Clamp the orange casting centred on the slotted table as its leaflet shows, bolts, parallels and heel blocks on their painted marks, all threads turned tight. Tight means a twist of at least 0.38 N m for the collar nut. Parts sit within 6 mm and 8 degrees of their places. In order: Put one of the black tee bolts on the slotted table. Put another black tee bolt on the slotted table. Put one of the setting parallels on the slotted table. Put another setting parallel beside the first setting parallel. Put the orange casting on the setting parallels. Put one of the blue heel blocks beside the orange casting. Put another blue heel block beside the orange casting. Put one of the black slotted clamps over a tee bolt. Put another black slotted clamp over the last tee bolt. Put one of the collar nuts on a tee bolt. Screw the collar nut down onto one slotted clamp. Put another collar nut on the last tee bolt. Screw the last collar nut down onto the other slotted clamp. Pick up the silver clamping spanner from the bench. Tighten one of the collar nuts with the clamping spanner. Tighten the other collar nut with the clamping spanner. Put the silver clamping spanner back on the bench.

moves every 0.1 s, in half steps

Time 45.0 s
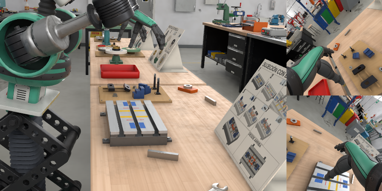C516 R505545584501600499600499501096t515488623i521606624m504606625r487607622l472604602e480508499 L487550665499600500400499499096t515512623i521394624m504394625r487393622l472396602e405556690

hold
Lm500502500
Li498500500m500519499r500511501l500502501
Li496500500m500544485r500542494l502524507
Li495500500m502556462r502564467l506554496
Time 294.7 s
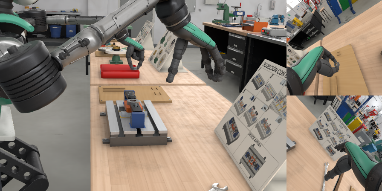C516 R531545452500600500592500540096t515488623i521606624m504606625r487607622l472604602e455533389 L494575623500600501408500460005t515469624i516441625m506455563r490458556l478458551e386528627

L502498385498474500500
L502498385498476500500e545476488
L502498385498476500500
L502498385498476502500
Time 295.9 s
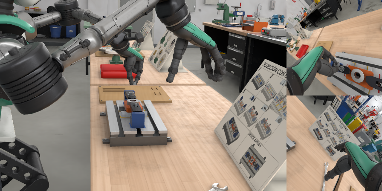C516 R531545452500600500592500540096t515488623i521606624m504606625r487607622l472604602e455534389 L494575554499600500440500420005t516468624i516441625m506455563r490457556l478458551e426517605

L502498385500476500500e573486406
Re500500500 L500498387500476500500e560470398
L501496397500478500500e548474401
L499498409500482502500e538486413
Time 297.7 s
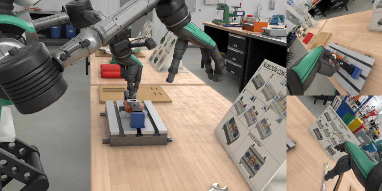C516 R531545452500600500592500540096t515488623i521606624m504606625r487607622l472604602e455534389 L494575522499600500461500408005t516468624i516441625m506455563r490457556l478458551e444517573

L507522507
L507524509502498502500
L507518507e506520499
L504512503e504522503
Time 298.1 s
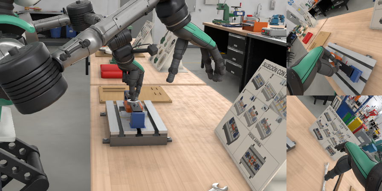C516 R531545452500600500592500540096t515488623i521606624m504606625r487607622l472604602e455534389 L495579523498600501462500408005t516468624i516441625m506455563r490457556l478458551e445519573

L502508502e503522508
L502502502
hold
hold
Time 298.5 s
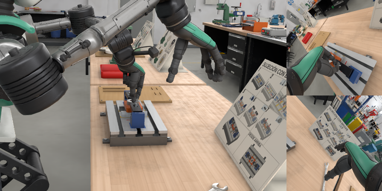C516 R531545452500600500592500540096t515488623i521606624m504606625r487607622l472604602e456534389 L496581524498600501462500408005t516468624i516441625m506455563r490457556l478458551e445522574

hold
L498500500
L498504500t499490497i502513495
L500508500
L500510500
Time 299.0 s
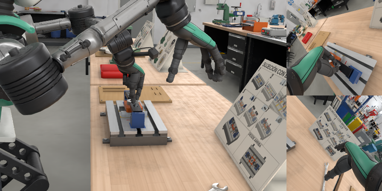C516 R531545452500600500592500540096t515488623i521606624m504606625r487607622l472604602e456534389 L496582524498600501462500408005t515469624i516442625m506455563r490457556l478458551e445523574

L500510500
L498508500
L500498500
Lt502488497i502511497
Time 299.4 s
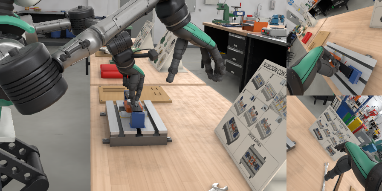C516 R531545452500600500592500540096t515488623i521606624m504606625r487607622l472604602e456534389 L496583524498600501462501408005t514469624i516442625m506455563r490457556l478458551e446523574

hold
hold
hold
hold
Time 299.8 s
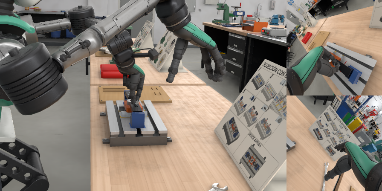C516 R531545452500600500592500540096t515488623i521606624m504606625r487607622l472604602e456534389 L496582524498600501462500408005t515468624i516441626m506455563r490457556l478458551e446523574

L498496500
L500492500
L500486500
L500480500
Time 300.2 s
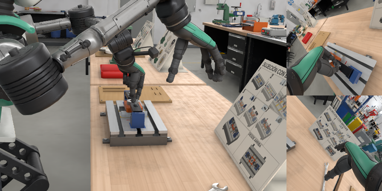C516 R531545452500600500592500540096t515488623i521606624m504606625r487607622l472604602e456534389 L496581524498600501462500408005t515468624i516441626m506455563r490457556l478458551e445523574

L498476500
L500474500
L500478498
L500482498
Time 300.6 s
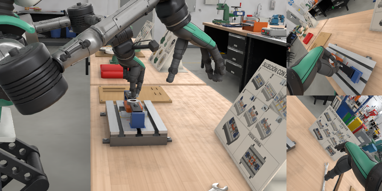C516 R531545452500600500592500540096t515488623i521606624m504606625r487607622l472604602e456534389 L496576524498600501462500408005t515468624i516441626m506455563r490457556l478458551e445521574

L498486500
hold
L500496500
L500498500
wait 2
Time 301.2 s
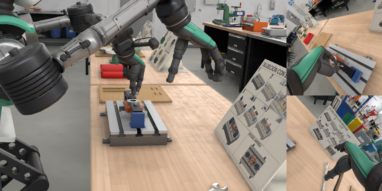C516 R531545452500600500592500540096t515488623i521606624m504606625r487607622l472604602e456534389 L496574524498600501462501408005t515468624i516441626m506455563r490457556l478458551e445520574

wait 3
L500502500
L500508500
L500516500
L500522500
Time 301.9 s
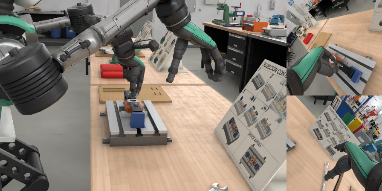C516 R531545452500600500592500540096t515488623i521606624m504606625r487607622l472604602e456534389 L496576524498600501462501408005t515468624i516441626m506455563r490457556l478458551e445521574

L500522500
L500520502
L500514502
L500508500
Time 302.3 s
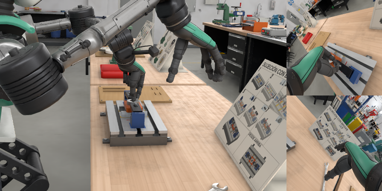C516 R531545452500600500592500540096t515488623i521606624m504606625r487607622l472604602e456534389 L496580524498600501462501408005t515468624i516441626m506455563r490457556l478458551e445523574

L500502500t503489497i502512495
hold
hold
L500502500
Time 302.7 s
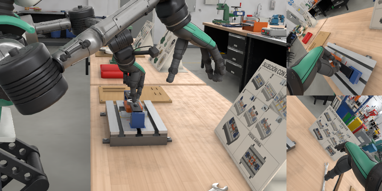C516 R531545452500600500592500540096t515488623i521606624m504606625r487607622l472604602e456534389 L496580524498600501462501408005t517469624i517442625m506455563r490457556l478458551e445523574

L500506500
L500510500
L500510500
L498508500
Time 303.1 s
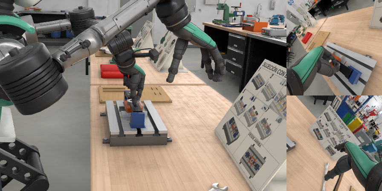C516 R531545452500600500592500540096t515488623i521606624m504606625r487607622l472604602e456534389 L496582524498600501462500408005t517469624i517442625m506455563r490457556l478458551e446524574

L498506500t500488496i501511496
hold
L500502500
L500502500
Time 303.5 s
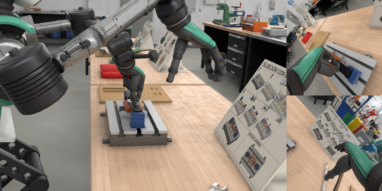C516 R531545452500600500592500540096t515488623i521606624m504606625r487607622l472604602e456534389 L496583524498600501462500408005t517469624i516442625m506455563r490457556l478458551e446524574

L500504500
hold
L500500500
Lt500489497
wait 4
L498498500498518498500e492478513
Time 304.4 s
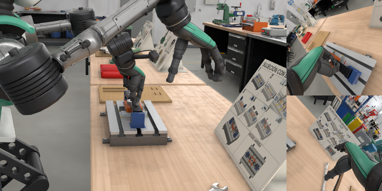C516 R531545452500600500592500540096t515488623i521606624m504606625r487607622l472604602e456534389 L496583524498600501462500408005t517469624i516442625m506455563r490457556l478458551e446525574

L498498500498540498500e483466528
L498498502498564498500
L498500502498580498500
L498500500500596498500t498488497
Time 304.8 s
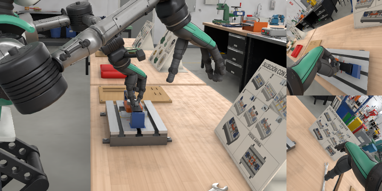C516 R531545452500600500592500540096t515488623i521606624m504606625r487607622l472604602e455534389 L496583524499600500435500424005t517469624i516442625m506455563r490457556l478458551e442520583

L498498500500604498500
L500498500500608500500
L498500500500610500500e448516581
L498500502500612498500
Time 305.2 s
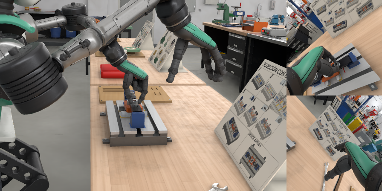C516 R532545452500600500592500540096t515488623i521606624m504606625r487607622l472604602e455534389 L496583524499600501400499494005t516469624i516442625m506455563r490457556l478458551e433522599

L498500502498610498500
L499500504498604500500
L499500504498598500500
L500500504498596500500
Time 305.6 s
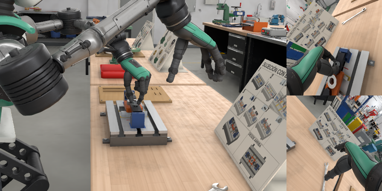C516 R532545452500600500592500540096t515488623i521606624m504606625r487607622l472604602e456535389 L496583524500600501422499562005t516467624i516440625m506455563r490457556l478458551e427528607

L500502504500594500500t498491497
L500502504500598500500
L499502504500604502500
L499504504500604502500
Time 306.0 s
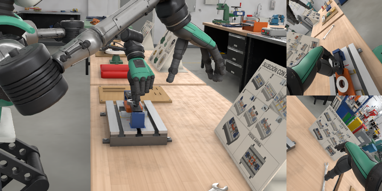C516 R531545452500600500592500540096t515488623i521606624m504606625r487607622l472604602e456535389 L496583524501600501478499597004t515467624i516440625m506455563r490457556l478458551e431538604

L498504502500598502500
L498504502500582502500e543510438
L498504502500560502500
L499502504500538502500
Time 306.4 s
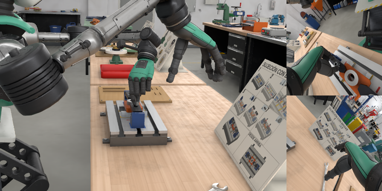C516 R531545452500600500592500540096t515488623i521606624m504606625r487607622l472604602e456534390 L496583523501600500534500594004t514467624i516440625m506455563r490457556l478458551e439541593

L499502504502522502500
L499502504502512502500
hold
Lt502492498
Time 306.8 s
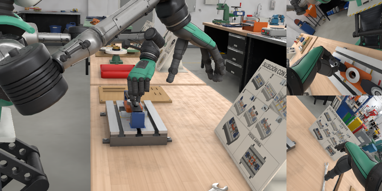C516 R531545452500600500592500540096t515488623i521606624m504606625r487607622l472604602e456534390 L496583523500600500544500590004t514467624i516440625m506455563r490457556l478458551e441541590

hold
hold
L500500502500500500500
hold
hold
L498500502
L500500500500500500500
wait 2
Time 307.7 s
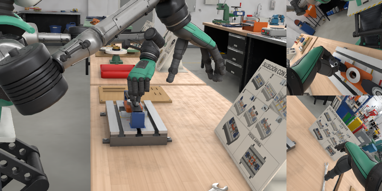C516 R531545452500600500592500540096t515488623i521606624m504606625r487607622l472604602e456534390 L496583523501600499544500590005t515468624i516441625m506455563r490457556l478458551e441542590

hold
hold
Lt502490497
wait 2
L498500502500496500500t502492498i502511497
L499502504502494502500t501497499i501505499
L499500504502492502500t500501500i500499500
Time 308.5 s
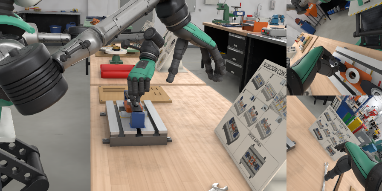C516 R531545452500600500592500540096t515488623i521606624m504606625r487607622l472604602e456534389 L496583523500600500542500591005t515468624i516440626m506455563r490457556l478458551e441542590

L500500504500490502500
L500500504500476500500t500502500i499499499
L500500502500460500500t500503500i499499499
L498500502500438500500t500505500i500496500m500500501e466494553
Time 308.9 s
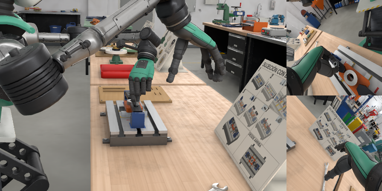C516 R531545452500600500592500540096t515488623i521606624m504606625r487607622l472604602e456534390 L496583524499600500523500597010t514470624i515437625m506455563r490457556l478458551e438542594

L498500500500420500500t501505500i500494500m500499503r500502504l500501501
L500498500500404498500i500493500m500501507r500501504l501502505
L500496500498396498500i500494500m500501504r500502507l500502504e452460554
L498496498498396498500t500501500i500499500m500502506l501501506
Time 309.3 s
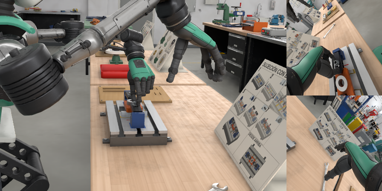C516 R531545452500600500592500540096t515488623i521606624m504606625r487607622l472604602e456535390 L496583524499600501458499591017t515475624i515429625m507456569r490459562l478460555e430537605

L498496496498402500500r500501505
L498498496498404500500m500500505r500500502l501501504e489460505
L500498498498404500500m500500502r500500502l500500502e503480494
L500498498500402500500m500500502l500500501
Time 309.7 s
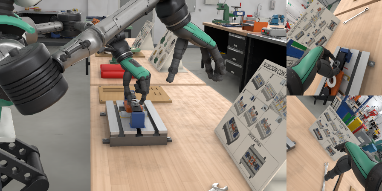C516 R531545452500600500592500540096t515488623i521606624m504606625r487607622l472604602e456534390 L496583524499600500411499545016t515475624i515430625m507457573r490460565l478461559e427529608

L500500498500396500500
L500500498500390500500
L500500498502388500500e554482429
L500498498502388502500e556478414
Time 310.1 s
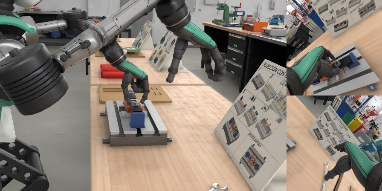C516 R531545452500600500592500540096t515488623i521606624m504606625r487607622l472604602e456535390 L496583524500600499402499482016t515475624i515430625m507457574r490460566l478461559e435526598

L500500498502388502500e554478403
L500500498502392502500
L500500500502402502500
L498500500502418502500
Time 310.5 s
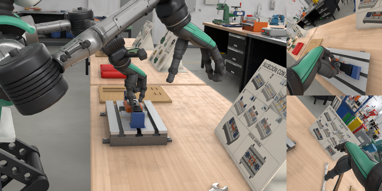C516 R532545452500600500592500540096t515488623i521606624m504606625r487607622l472604602e456534390 L497583524501600499445500416016t515475624i515430625m507457574r490460566l478461559e444525581

L496500500502440502500
L496500499500462502500
L498500500500480502500
L500500500500490502500
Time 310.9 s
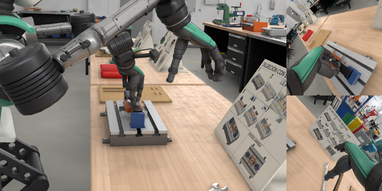C516 R531545452500600500592500540096t515488623i521606624m504606625r487607622l472604602e456534390 L496583524500600500466500406016t515475624i515430625m507457574r490460566l478461559e446528575

hold
hold
hold
L500500496500514500500t500496500i500504500
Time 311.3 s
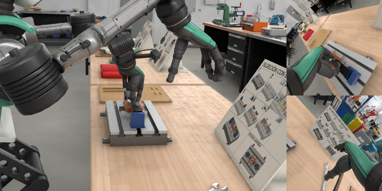C516 R531545452500600500592500540096t515488623i521606624m504606625r487607622l472604602e456534389 L496583524500600500467500405016t515475624i515430625m507457574r490460566l478461559e446528574

L501500494500524500500e495486509
L501500494500522500500i500504500
L501500496500512500500t500497500i500504500
L500502498500508500500t500497500i500504500
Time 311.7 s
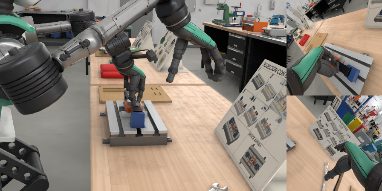C516 R531545452500600500592500540096t515488623i521606624m504606625r487607622l472604602e455534389 L497583523499600500456500410009t515471624i515435625m507457574r490460566l478461559e446526575

L500500500500508500500t500497500i500504500
L500500500500520500500t500497500i500505500
L498498500500538500500t499497500i500505500
L498498500500562498500t500499500i500499500e480486549
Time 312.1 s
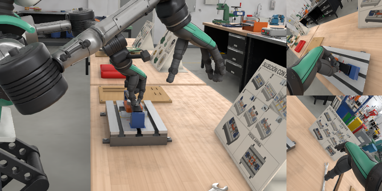C516 R532545452500600500592500540096t515488623i521606624m504606625r487607622l472604602e455534389 L496583523499600501439500420006t515468624i515438626m507457574r490460566l478461559e445525578

L498500500500580498500t500497499i501505498
L498500502500594500500t500493498i501509497m500500497r500500498l501500498e461492577
L498498502500600500500t500492498i502511497r500500497
L498498502498604500500t500490497i502511497m500500497l501500497e450508581
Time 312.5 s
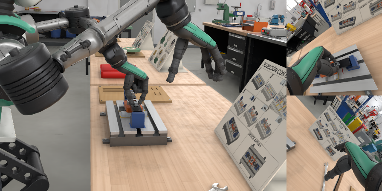C516 R532545452500600500592500540096t515488623i521606624m504606625r487607622l472604602e456534389 L496584523499600501404500473005t516468624i516440625m507457571r490460564l479461558e438524592

L498498500498606500500t500488497i502511497m500500497r500500497
L498498502498606498500t500487496i502512496m500500497r500500497l501500498e452520564
L498498502498604498500m500500497l501499498
L500498502498602498500m500500497r500500497l500499498
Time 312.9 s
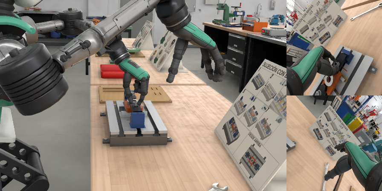C516 R531545452500600500592500540096t515488623i521606624m504606625r487607622l472604602e456535390 L496584523499600501407499536004t516467624i516439625m507456568r490460561l479460555e429527605

L500498502498598500500
L502498504498596500500i502513496m500500497r500499497l500500498
L502500502498594500500
L502500502500598500500m500500497r500499498l500499498
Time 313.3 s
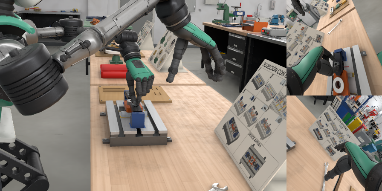C516 R531545452500600500592500540096t515488623i521606624m504606625r487607622l472604602e456535390 L496583523500600501457499590004t515467624i516439626m507456565r490459558l479460553e428535607

L500500500500602500500e541536455
L498500500500600500500
L498500500500594500500m500499499r500499499l500499499
L498500500500578502500
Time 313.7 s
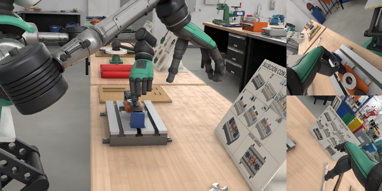C516 R531545452500600500592500540096t515488623i521606624m504606625r487607622l472604602e455534389 L496583523500600500522500598004t515467624i516439626m507456563r490458557l478458551e436542597

L500500500500556502500
L500500500500534500500
L498500500502518500500
L498500500502508500500
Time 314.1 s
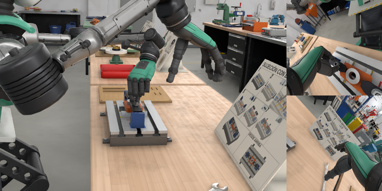C516 R531545452500600500592500540096t515488623i521606624m504606625r487607622l472604602e455534389 L496583523500600500543500590004t515467624i516439626m507455563r490458556l478458551e441543590

hold
hold
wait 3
L502502502t502488497r500499499
hold
